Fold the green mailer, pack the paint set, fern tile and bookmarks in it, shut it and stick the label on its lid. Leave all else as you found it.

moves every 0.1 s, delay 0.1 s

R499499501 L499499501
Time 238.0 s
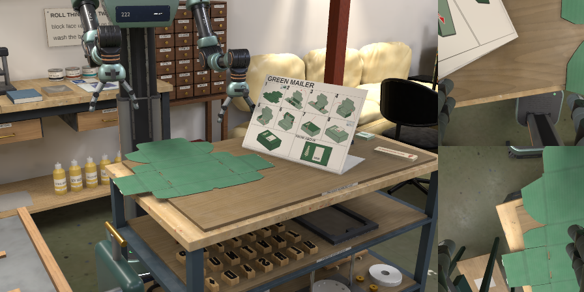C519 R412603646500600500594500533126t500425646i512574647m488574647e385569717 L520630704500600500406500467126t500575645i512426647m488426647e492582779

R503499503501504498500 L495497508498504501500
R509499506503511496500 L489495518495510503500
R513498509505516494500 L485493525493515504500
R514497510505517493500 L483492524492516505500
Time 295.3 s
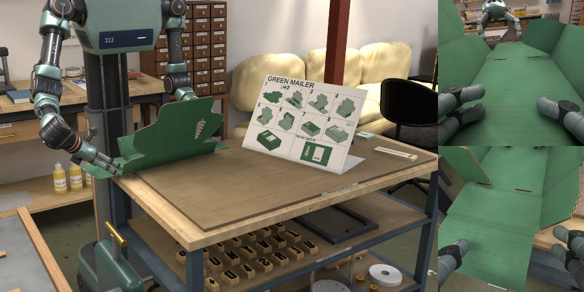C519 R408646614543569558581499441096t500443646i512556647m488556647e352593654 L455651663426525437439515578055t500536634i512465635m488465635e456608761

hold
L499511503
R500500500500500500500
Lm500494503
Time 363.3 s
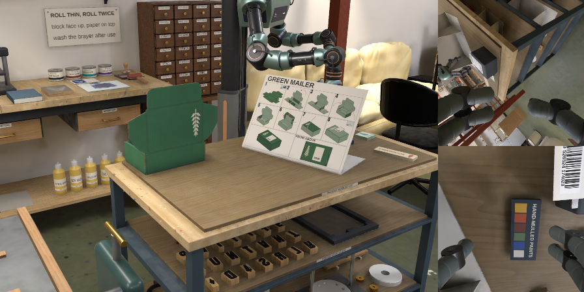C519 R612628709500600500582500557088t500447645i512552647m488552647e543576748 L644609855494558419555570546034t500526629i512475630m488475630e584580951

R517524497500504500500
R521532497500505500500
R518533497500504500500
R511533498
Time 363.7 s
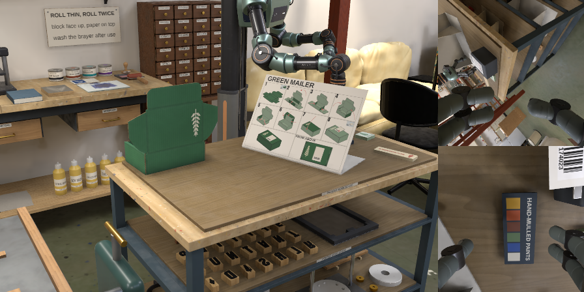C519 R618637708500600500585500553088t500447645i512552647m488552647e552577751 L644609855495558419555570546034t500526629i512475630m488475630e584580951

R505532499499501500500
R500524501
R499510500
R499503501
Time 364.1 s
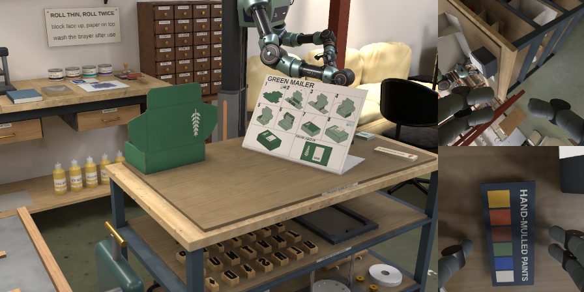C519 R621650707499600500586500551088t500447645i512552647m488552647e559577754 L644609855494558419555570546034t500526629i512475630m488475630e584580951

hold
R499500501
Rm500501500
Rt500502500i500499500m500499500
Rt500510500i500490500m500490500
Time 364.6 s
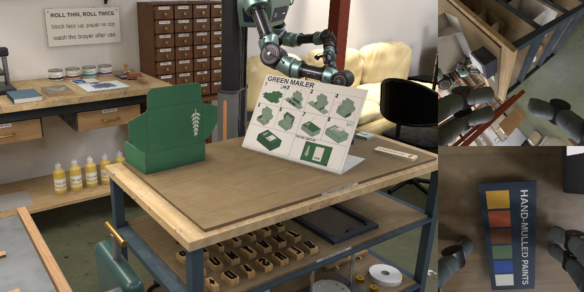C519 R622651707500600500586500551088t500447645i512552647m488552647e559577754 L644609855494558419555570546034t500526629i512475630m488475630e584580951

Rt500512500i500488500m500488500
Ri500488500m500488500
Rt500506500i500488500m500488500
Ri500488500m500488500
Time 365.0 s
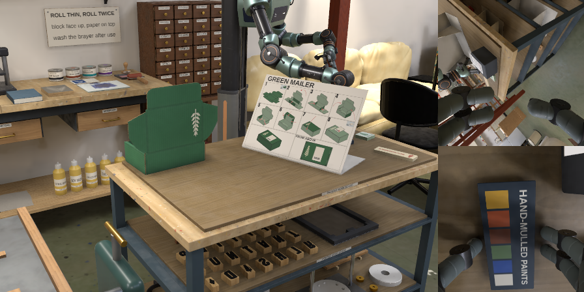C519 R622650707500600500586500551066t500458645i512541647m488541647e559577754 L644609855494558419555570546034t500526629i512475630m488475630e584580951

Rt500506500i500489500m500488500
Rt500511500i500495500m500495500
Ri500495500m500495500
Rt500502500i500497500m500497500
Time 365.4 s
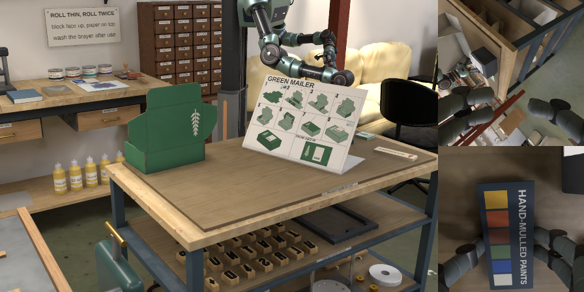C519 R622650707500600500586500551051t500464646i512532647m488532647e559577754 L644609855494558419555570546034t500526629i512475630m488475630e584580951

Rt500505499i500493499m500493499
Rt500509498i500490498m500490498
hold
R498495500t500511498i500489498m500489498
R498487500
R499470500i500490498m500490498
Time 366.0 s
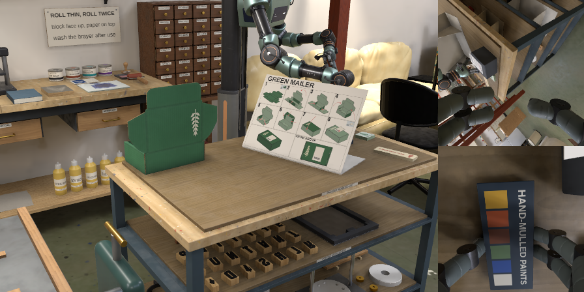C519 R621650707500600500586500551050t500464646i512531646m488531647e559577754 L644609855494558419555570546034t500526629i512475630m488475630e584580951

R499453501
R499444500
R499443501
R499459500
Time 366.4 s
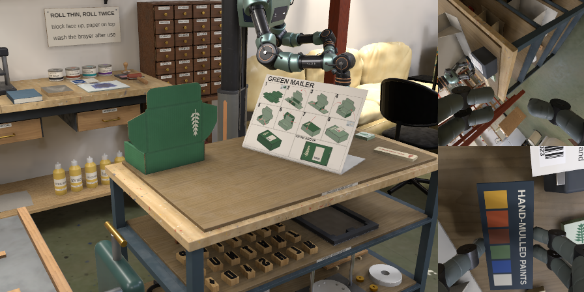C519 R621631707500600499586500551050t500464646i512531646m488531647e555576751 L644609855494558419555570546034t500526629i512475630m488475630e584580951

R500481500
hold
hold
hold
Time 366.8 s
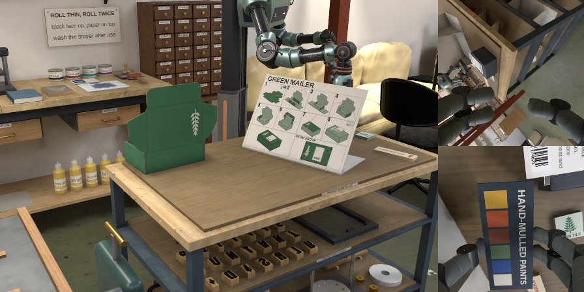C519 R621623707500600500586500551050t500464646i512531646m488531647e554574748 L644609855494558419555570546034t500526629i512475630m488475630e584580951

hold
R498499502
hold
hold
hold
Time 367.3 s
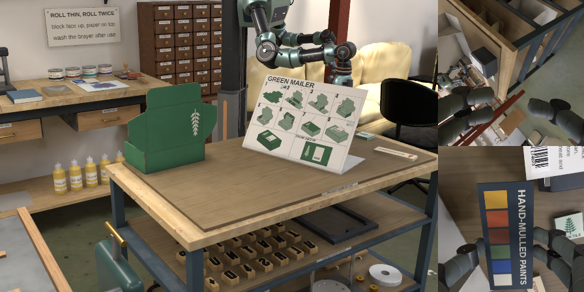C519 R621623707500600500586500551050t500464646i512531646m488531647e554575749 L644609855494558419555570546034t500526629i512475630m488475630e584580951

R506492513499507498500
R512484526497513496500
R514480533497515495500
R512480532497515494500
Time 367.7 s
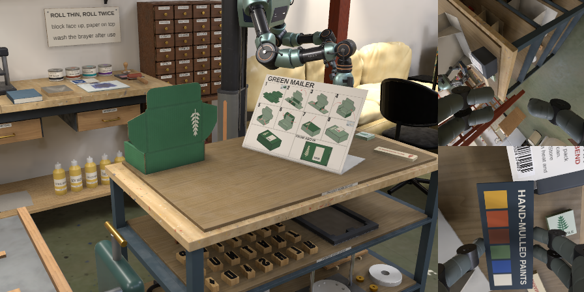C519 R624621712502600498590499543050t500464646i512531646m488531647e554576751 L644609855494558419555570546034t500526629i512475630m488475630e584580951

R510481529498516494500
R507481528498515494500
R506480526499515494500
R504482524500514494500
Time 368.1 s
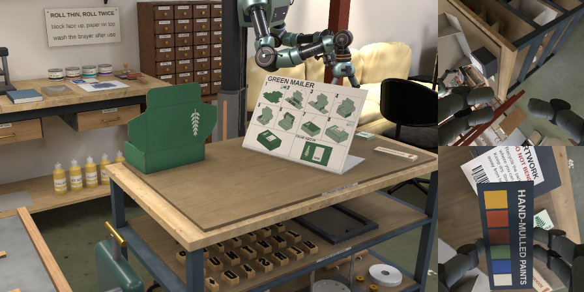C519 R629613724510599493597492522050t500464646i512531646m488531647e554581757 L644609855494558419555570546034t500526629i512475630m488475630e584580951

R502488515500509496500
hold
hold
R499499500
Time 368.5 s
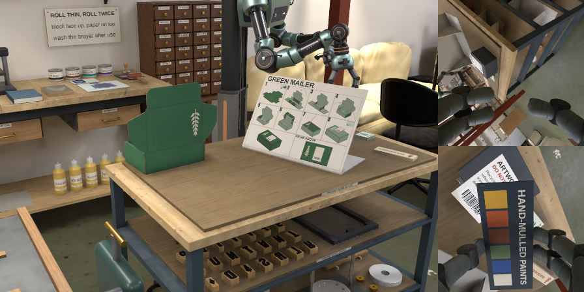C519 R630608731514598490599487509050t500464646i512531646m488531647e554583761 L644609855494558419555570546034t500526629i512475630m488475630e584580951

hold
B494499498
B484498493
B472497488
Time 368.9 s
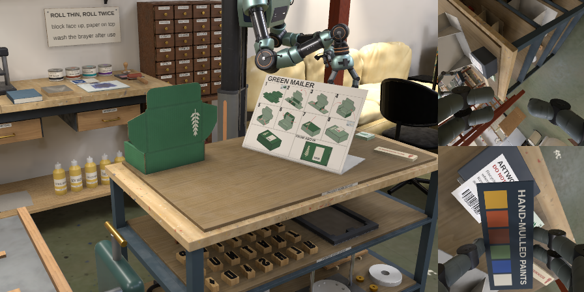C519 R630608731514599491599487509050t500464646i512531646m488531647e553583761 L644609855494558419555570546034t500526629i512475630m488475630e584580951

B462496483
B452495479
R496498501500500499500 B443494475
B436493472
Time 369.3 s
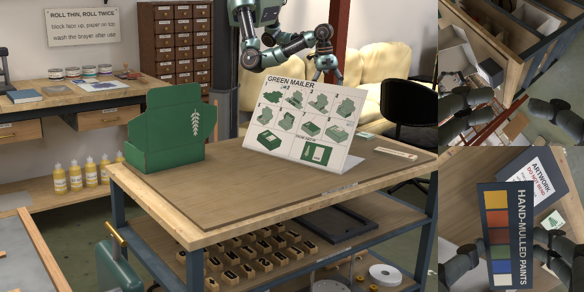C519 R610608732514599490599487505050t500464646i512531646m488531647e534583765 L629609855490558419557570544034t500526629i512475630m488475630e573579954

B434493471
B432493470
B432493470
B433494470
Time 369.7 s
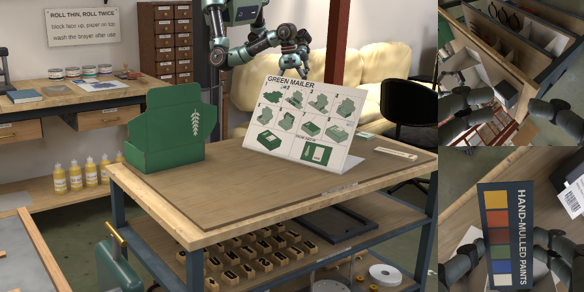C519 R572608735513598489599486496050t500464646i512531646m488531647e500583775 L602609857484558420561570539034t500526629i512475630m488475630e555580959

B439494473
B446495476
B453495479
B463496483
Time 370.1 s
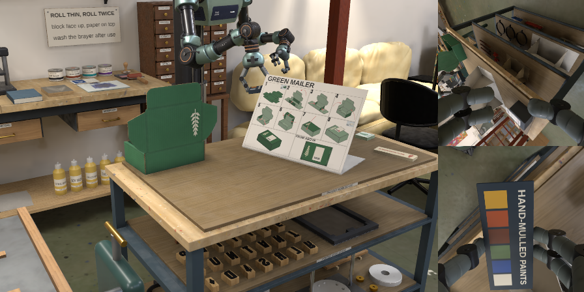C519 R536608742513598488598486488050t500464646i512531646m488531647e469583787 L576609861478558422564569534034t500526629i512475630m488475630e538580966

B473497488
B484498493
R502500499 B495498496
B506492495
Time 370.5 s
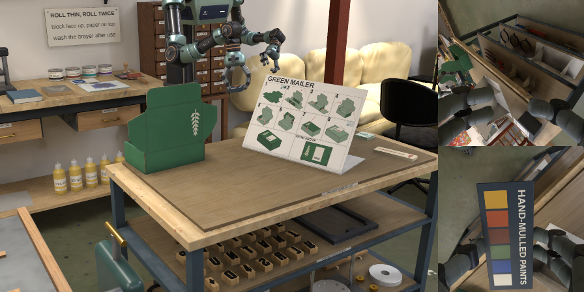C519 R520608746512598487598486484050t500464646i512531646m488531647e454583794 L565609863475558423565569531034t500526629i512475630m488475630e531580970

B513483490
B520472484
B525463479
B530455475
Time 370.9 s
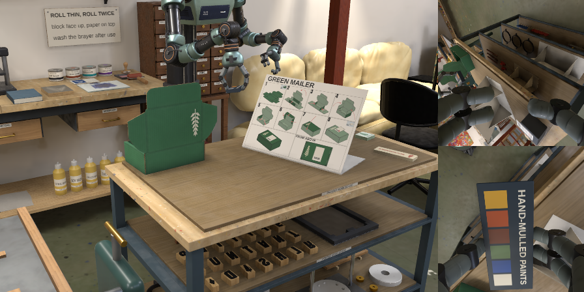C519 R518607738511598486597486482050t500464646i512531646m488531647e451583787 L565609854472558423565570529034t500526629i512475630m488475630e532580961

B534448471
B536446469
B537444468
B537445469
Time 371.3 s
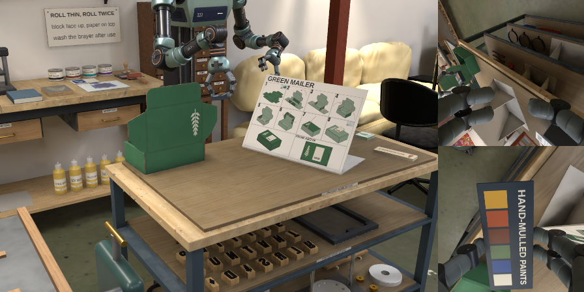C519 R502608709510599486596486474050t500464646i512531646m488531647e441583764 L559609820466558426568570524034t500526629i512475630m488475630e536580931

B535448470
B532453473
B528459476
B522468482
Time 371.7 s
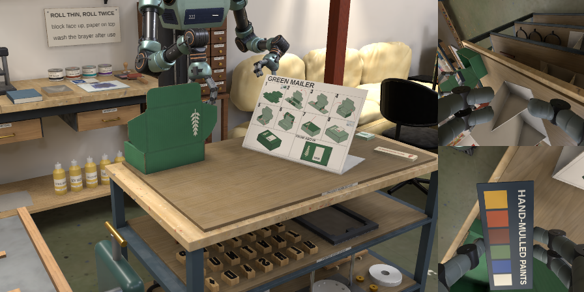C519 R484608680509599486593486466050t500464646i512531646m488531647e427583741 L550609786460558429570570518034t500526629i512475630m488475630e537580899

B516478487
B509488493
hold
hold
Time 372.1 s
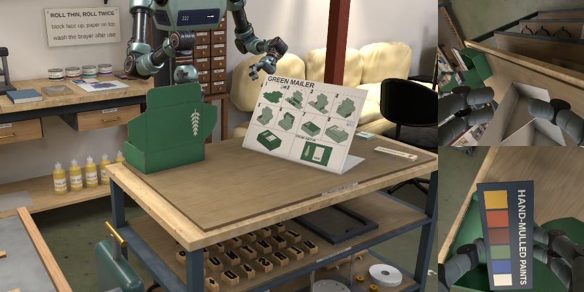C519 R474608666509599486591486462050t500464646i512531646m488531647e421583730 L545609770457559431570569515034t500526629i512475630m488475630e537579884

hold
hold
hold
hold
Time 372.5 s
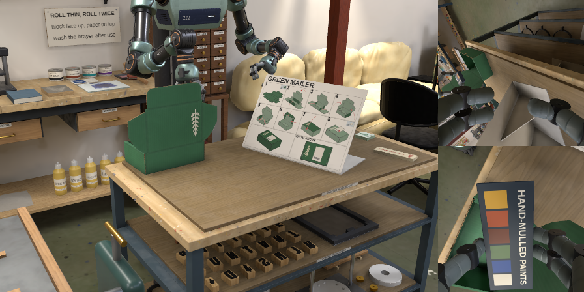C519 R475607668508598485591486462050t500464646i512531646m488531647e421583730 L545609772457558431570570515034t500526629i512475630m488475630e537580884

hold
hold
hold
hold
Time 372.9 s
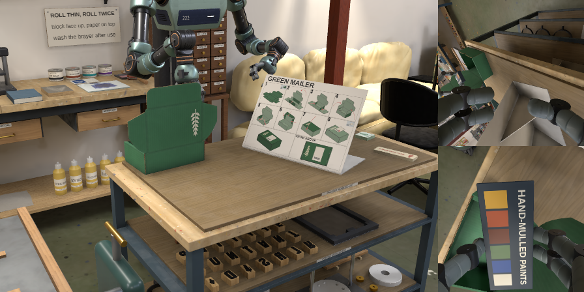C519 R475608667509599485591486462050t500464646i512531646m488531647e421583730 L545609770457558431570570515034t500526629i512475630m488475630e537580883

R491505494502506500500
R483511485504512501500
R479513481505515501500
R479513482504515501500
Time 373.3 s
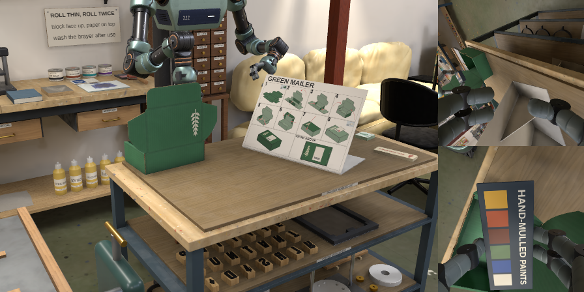C519 R471610665507599487588488454050t500464646i512531646m488531647e419581728 L545609771457558431570570515034t500526629i512475630m488475630e537580883

R479513483504515501500
R480513484504515501500
R479513483504515501500
R479513483505515501500
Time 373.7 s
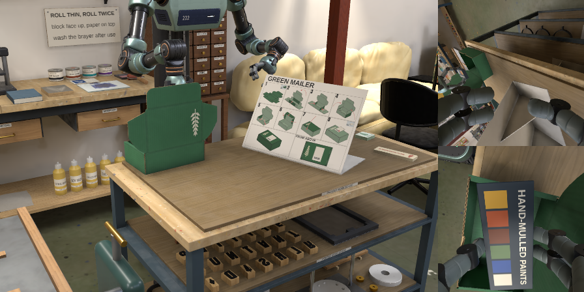C519 R463616657503600493576493436050t500464646i512531646m488531647e415578723 L545609771457558431570570515034t500526629i512475630m488475630e537580883

R480512483505515501500
R481512484504514501500
R487507490502509501500
hold
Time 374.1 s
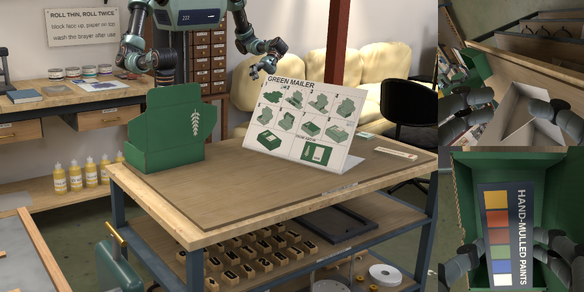C519 R455622650501600500561499420050t500464646i512531646m488531647e414574718 L545609771457558431570570515034t500526629i512475630m488475630e537580883

hold
R500498502
R500501501t500512498i500491499m500491499
R499515501
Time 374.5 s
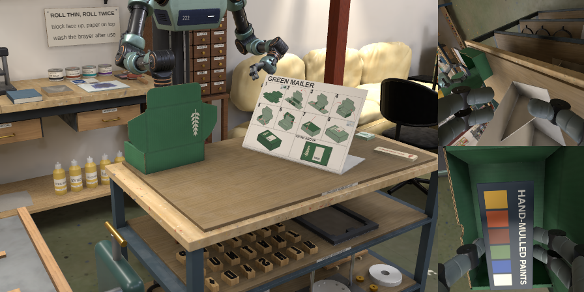C519 R453623649500600500558500419050t500464646i512531646m488531647e414573718 L545609771457558431570570515034t500526629i512475630m488475630e537580883

R497530501
R497537502500501500500
R498539502
R499537501
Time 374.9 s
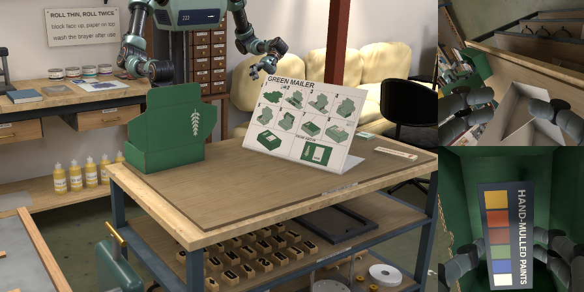C519 R453634649500600500558500418050t500464646i512531647m488531647e416575719 L545609771457558431570570515034t500526629i512475630m488475630e537580883

R499536501
R500523501
R499512501
R499504501
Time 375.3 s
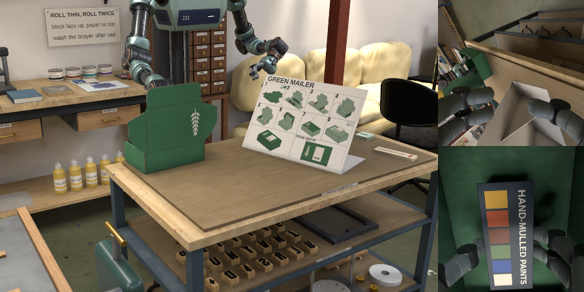C519 R453648649500600500558500418050t500464646i512531647m488531647e420576720 L545609771457558431570570515034t500526629i512475630m488475630e537580883

R499502501
hold
hold
hold
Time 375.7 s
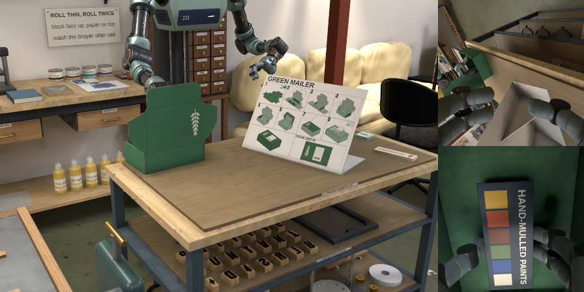C519 R452650649500600500558500418050t500464646i512531647m488531647e421576720 L545609771457558431570570515034t500526629i512475630m488475630e537580883

Rt500509498i500493498m500493498
Rt500503500i500498500m500498500
Rt500499500i500501500m500501500
Rt500498500i500502500m500502500
Rt500497500i500504500m500504500
R500500501t500496500i500505500m500505500
Rt500494500i500511500m500511500
Rt500497500i500512500m500512500
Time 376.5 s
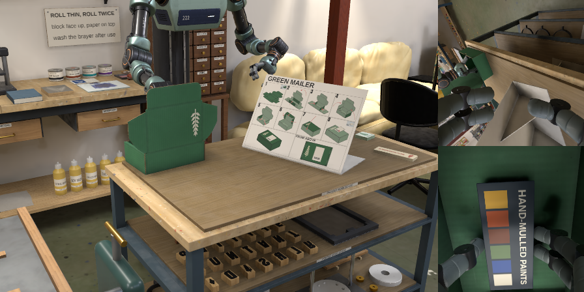C519 R452650649500600500558500418057t500460646i512534647m488534647e420576720 L545609771457558431570570515034t500526629i512475630m488475630e537580883

Ri500510500m500511500
Ri500507500
R499498501
R499490501i500502500
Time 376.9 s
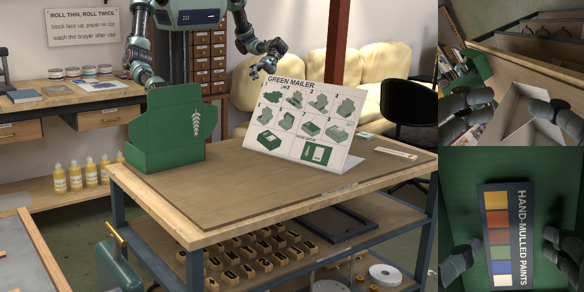C519 R453650649500600500558500418071t500457646i512544647m488545647e421576720 L545609771457558431570570515034t500526629i512475630m488475630e537580883

R499479500i500498500m500498500
R500463500i500496500m500496500
R500453501i500496500m500496500
R499446501i500497500m500497500
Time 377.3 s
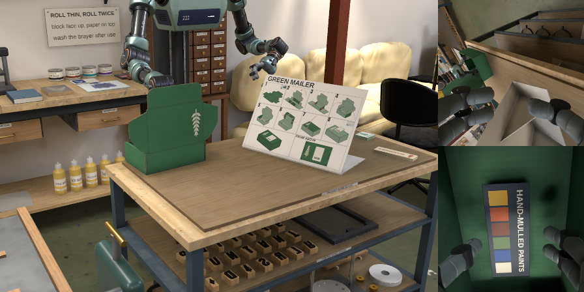C519 R453642649500600500558500418071t500457646i512545647m488545647e418576720 L545609771457558431570570515034t500526629i512475630m488475630e537580883

R499450501
R499469501
R500489501
R500498501
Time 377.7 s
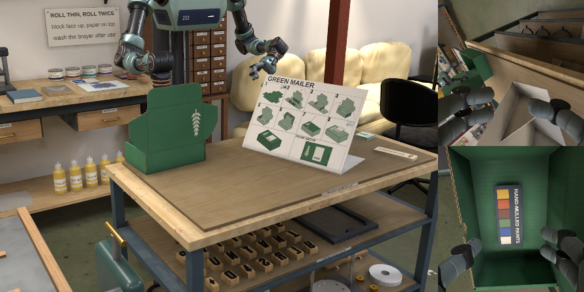C519 R452623649500600500558500418068t500457646i512542647m488542647e413573718 L545609771457558431570570515034t500526629i512475630m488475630e537580883

hold
hold
hold
R507494508497493500500t500491500i500509500m500509500
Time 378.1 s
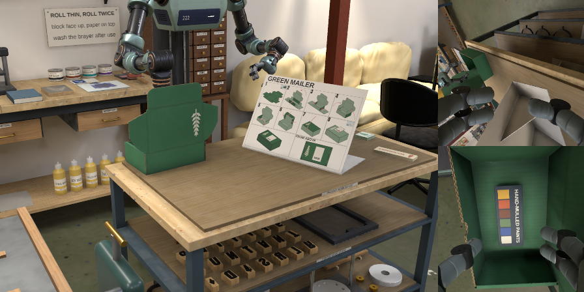C519 R452623649500600500558500418068t500457646i512542647m488542647e413573718 L545609771457558431570570515034t500526629i512475630m488475630e537580883

R514489515494486501500t500488500i500512500m500512500
R517486520492483501500
R517484521492483501500
R516483522492483501500
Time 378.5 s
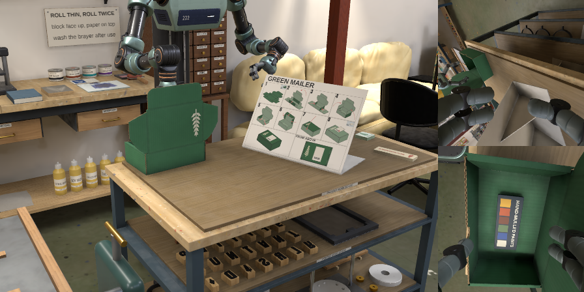C519 R458619654500600491572494431090t500446646i512553647m488553647e413577722 L545609771457558431570570515034t500526629i512475630m488475630e537580883

R515482523491482501500
R513481525491483500500
R513479527491483500500
R511476528491484500500
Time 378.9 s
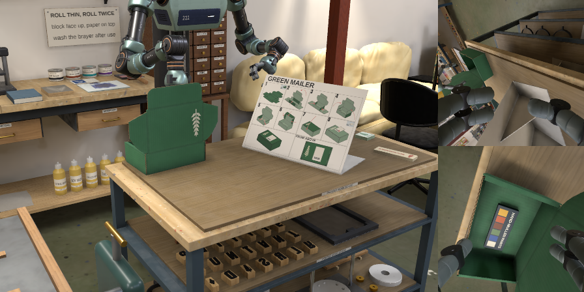C519 R464611664503598479587487452091t500445646i512554647m488554647e412581729 L545609771457558431570570515034t500526629i512475630m488475630e537580883

R509476529491485500500
R505484519494491500500
R502493508498496500500
hold
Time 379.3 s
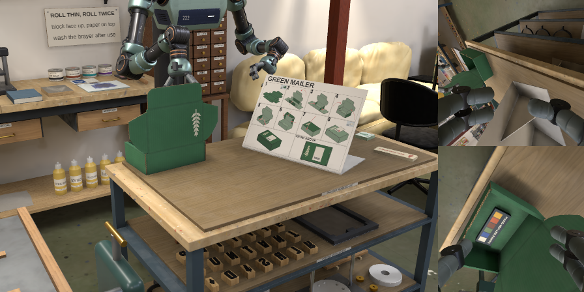C519 R468604673507595469594483470091t500445646i512554647m488554647e410585737 L545609771457558431570570515034t500526629i512475630m488475630e537580883

hold
hold
hold
R498499501
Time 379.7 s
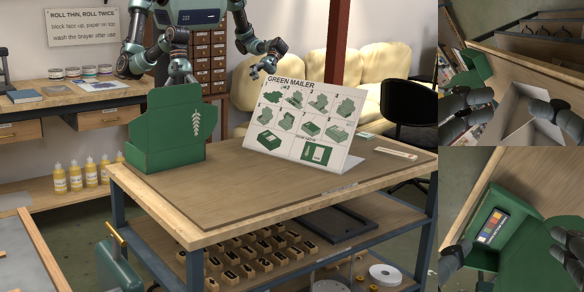C519 R468604672507595470594483470091t500445646i512554647m488554647e411585737 L545609771457558431570570515034t500526629i512475630m488475630e537580883

hold
hold
hold
hold
B496506506
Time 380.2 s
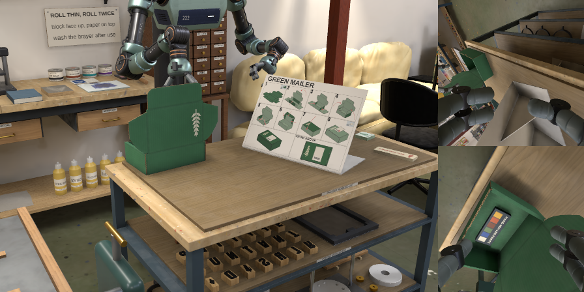C519 R467604672507595470594483470091t500445646i512554647m488554647e410585737 L545609771457558431570570515034t500526629i512475630m488475630e537580883

B490515515
B482527527
R502496508 B475536537
B469544545
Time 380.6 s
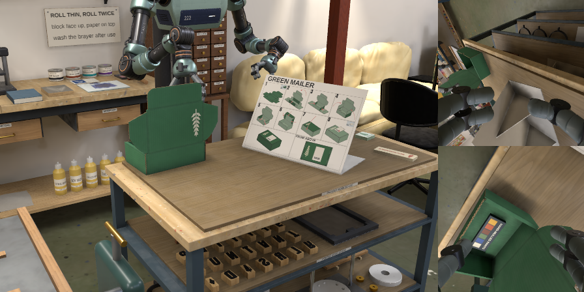C519 R475605677509595471595483474091t500445646i512554647m488554647e415585741 L548609779460559430570569518034t500526629i512475630m488475630e536580893

B464550551
B462553553
B461554556
B463551554
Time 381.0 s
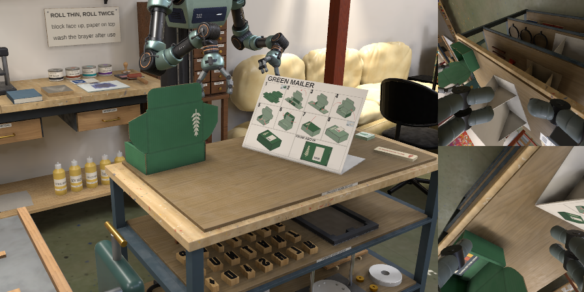C519 R502604707513595472598483487091t500445646i512554647m488554647e433585760 L560609818470558424566570528034t500526629i512475630m488475630e531579927

B466546550
B470541543
B477533534
B484524524
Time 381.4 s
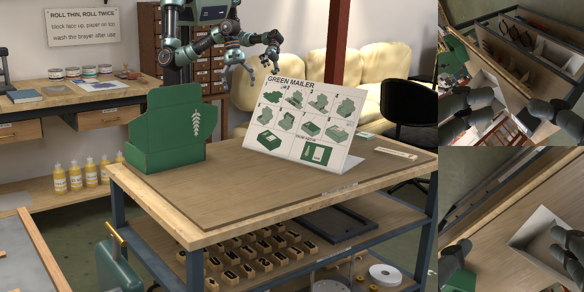C519 R523603739517595473599483502091t500445646i512554647m488554647e448585780 L565609857482558420561570537034t500526629i512475630m488475630e521580960

B492512513
B501502506
B511498507
B522497513
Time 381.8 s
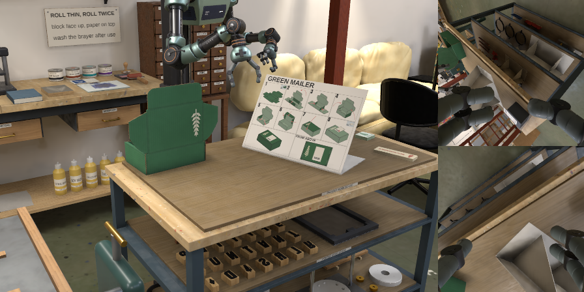C519 R529603750518595474598483506091t500445646i512554647m488554647e453585787 L565609870486558420560570539034t500526629i512475630m488475630e516580970

B533496520
B543495527
B551495533
B558495538
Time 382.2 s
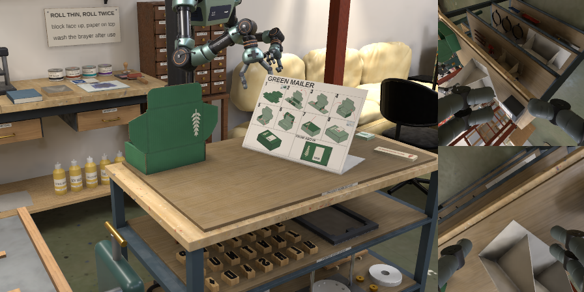C519 R546604745520595476598483512091t500445646i512554647m488554647e468585779 L575609866490558419558569543034t500526629i512475630m488475630e522580965

B562494540
B566494543
B567493544
B566494544
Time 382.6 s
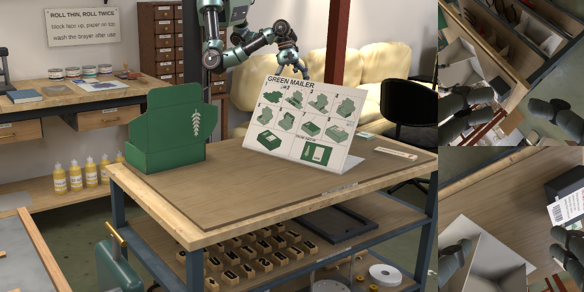C519 R583604740522595478596483523091t500445646i512554647m488554647e501585765 L599609864499558419552570549034t500526629i512475630m488475630e533580956

B564494542
B561494539
B553494534
B546495530
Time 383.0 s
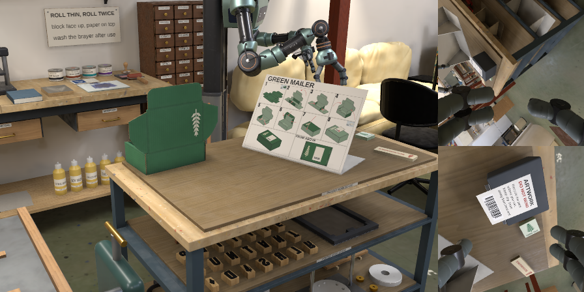C519 R623604740524595481592483534091t500445646i512554647m488554647e538585755 L623609865509558419546570555034t500526629i512475630m488475630e546580949

B536496525
B527497518
B516498511
hold
